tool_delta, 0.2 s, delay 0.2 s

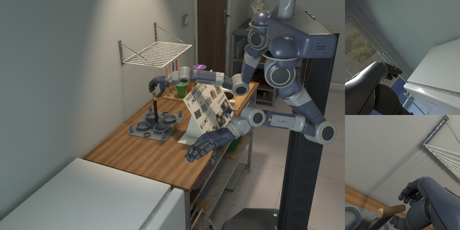R -137 803 1730, -35 90 24, -75 -43 51, 35, tips 15 21 124, 21 71 125, 4 72 125, -12 73 122, -28 76 109. L 68 723 986, -45 87 -21, 78 50 37, 96, tips 15 12 123, 21 -106 124, 4 -106 125, -13 -107 122, -28 -104 102. Base. Camera 1009, -2 48 88, 100 5 0

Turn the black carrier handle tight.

R504495503503515470495t500503500i500499500m500498500r500498500l500497500 L500500500500500500500
